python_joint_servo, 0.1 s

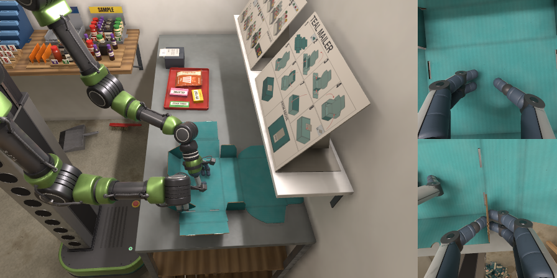R joints 7 2 98 41 -101 90, 473 -200 902, 2 0 -100, 0 -100 0, 0, tips 0 -7 144, 12 8 146, -12 7 145. L joints -28 14 70 34 -59 89, 557 -64 840, 35 1 -94, -17 -98 -7, 27, tips 0 19 143, 12 -25 147, -12 -25 144. Torso joints 737. Base. Camera 517 -656 1806, 6 64 -77, 100 -6 2
right.servo_j([0.131, 0.028, 1.708, 0.712, -1.761, 1.568])
right.gripper.move(0.000)
right.move_thumb(0.000, -0.007, 0.144)
right.move_index(0.012, 0.008, 0.146)
right.move_middle(-0.012, 0.007, 0.145)
left.servo_j([-0.486, 0.248, 1.223, 0.591, -1.038, 1.556])
left.gripper.move(0.027)
left.move_thumb(0.000, 0.019, 0.143)
left.move_index(0.012, -0.025, 0.147)
left.move_middle(-0.012, -0.025, 0.144)
torso.move(0.737)
base.move(0.000, 0.000, 0.000)

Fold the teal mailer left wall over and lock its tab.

right.servo_j([0.118, 0.131, 1.558, 0.706, -1.762, 1.573])
right.move_thumb(0.000, 0.007, 0.137)
right.move_index(0.012, -0.007, 0.139)
right.move_middle(-0.012, -0.004, 0.140)
left.servo_j([-0.481, 0.250, 1.182, 0.617, -1.015, 1.523])
left.gripper.move(0.033)
left.move_thumb(0.000, 0.025, 0.145)
left.move_middle(-0.012, -0.025, 0.146)
torso.move(0.736)
